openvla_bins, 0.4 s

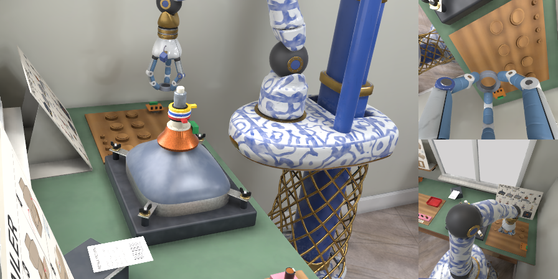R -134 -171 1489, -8 88 46, -84 -31 44, 38, tips 0 -26 147, 24 13 147, -24 14 147. Base. Camera 711, 8 -89 -46

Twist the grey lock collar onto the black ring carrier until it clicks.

142 115 52 129 113 120 42 128 128 128 128 128 128 128 128 128 128 128 128
